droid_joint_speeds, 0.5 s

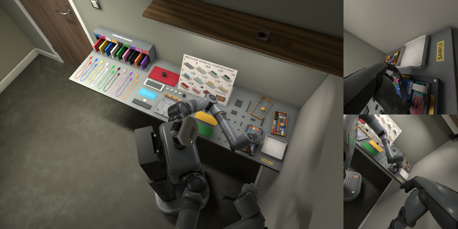R joints 95 142 -62 125 -44 91 144, 276 -317 1179, -4 -24 -97, 65 73 -21, 96, tips 17 -13 122, 29 106 123, 6 107 125, -18 107 121. L joints 48 34 -66 114 18 -106 80, 529 51 839, -1 23 -97, -98 -18 -3, 40, tips 16 -8 116, 27 -84 117, 6 -45 64, -14 -43 56. Torso joints 578. Base. Camera 14 -427 2304, 2 48 -88, 98 -20 -8

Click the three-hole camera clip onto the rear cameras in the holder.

[0.00, 0.00, 0.00, 0.00, 0.00, 0.00, 0.00, 0.00, 0.000, 0.000, 0.000, 0.000, 0.000, 0.000, 0.000, 0.000, 0.000, 0.000, 0.000, 0.000, 0.02, 0.00, 0.05, 0.03, 0.03, -0.05, -0.03, 0.55, -0.002, 0.005, 0.007, 0.000, -0.005, 0.006, 0.000, 0.001, 0.009, 0.000, 0.002, 0.007, 0.000, 0.000, 0.000, 0.000]
